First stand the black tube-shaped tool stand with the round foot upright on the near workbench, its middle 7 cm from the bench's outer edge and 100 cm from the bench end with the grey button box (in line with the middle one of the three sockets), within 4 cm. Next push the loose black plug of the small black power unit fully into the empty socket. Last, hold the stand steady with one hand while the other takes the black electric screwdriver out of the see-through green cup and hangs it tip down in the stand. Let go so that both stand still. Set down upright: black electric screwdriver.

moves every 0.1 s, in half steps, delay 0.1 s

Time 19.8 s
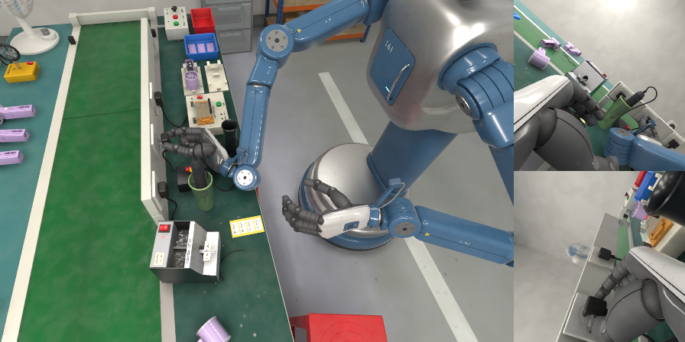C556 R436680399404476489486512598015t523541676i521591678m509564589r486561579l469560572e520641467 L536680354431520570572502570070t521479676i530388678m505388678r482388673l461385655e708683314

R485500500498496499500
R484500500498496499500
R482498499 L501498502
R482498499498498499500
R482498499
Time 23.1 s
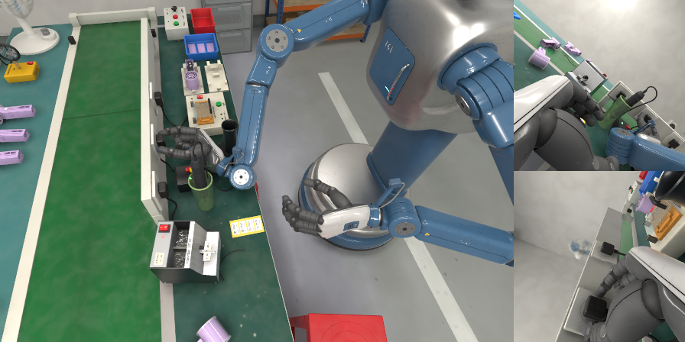C556 R433680398404476485482511598030t522531676i522602678m509563595r486558583l469557575e520640466 L536681354431520570572502570070t521479676i530388678m505388678r482388673l461385655e708683314

Ri500499500m500499507r500501505
R503490503500500494500r500500503
R507478504499500487500i499501500r500499502
R512464503502498484500e482472526
R516458500503498482500i500501500r500499502l501500501 L501496504
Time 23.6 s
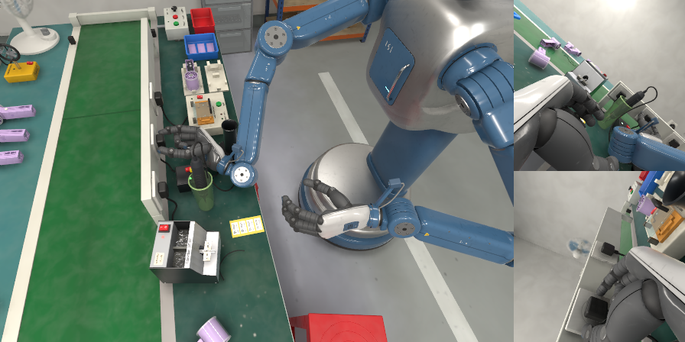C556 R433679398403480485483512598035t521527676i521605678m509562605r486559591l469555584e518637468 L536681354431520570572502570070t521479676i530388678m505388678r482388673l461385655e708683314

R513442489505496483500 L491498516
R511426476507492483500r500499502 L477500531
R513414475508490479500 L461500549502500501500
R520408479507486475500 L449500565
R530410490508484473500 L441502577
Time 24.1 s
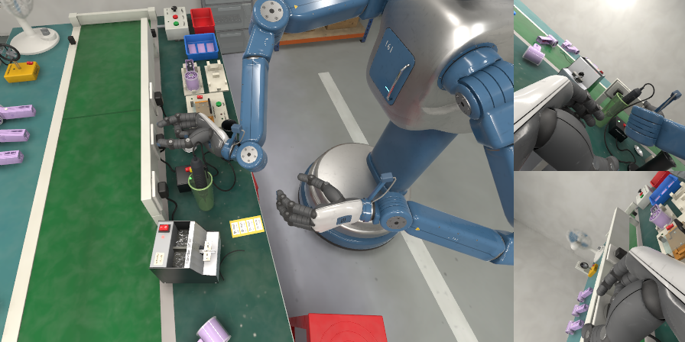C556 R437664393402499479479510597036t521527676i521606678m509562605r486557594l470555585e514622475 L531681360431519570572502570070t521479676i530388678m505388678r482388673l461385655e701693318

R537420502509482474500e493400540 L435502584500500500500
R549434510511480474500e504378538 L432502587502498501500
R561446511511482476500t500498500i500502500e514378531 L435502586
R576464505511484476500t500494500i500505500e512414524 L435502586502500501500e400566570
R588480491511484476500i500505500 L433504585t500498500i500501500m500501500r500501500l500501500e403556571
